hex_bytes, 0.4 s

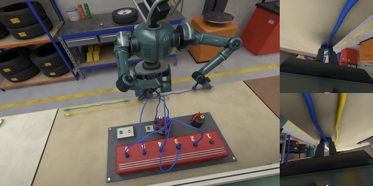R -61 815 630, -69 71 -10, 15 0 -99, 14. L 526 816 722, 70 71 10, -15 1 99, 14. Base. Camera 832, -6 76 64, 100 8 0

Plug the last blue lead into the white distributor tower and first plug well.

7A8805785804848849FFC7A07F97767F483F7E4FFB800800800
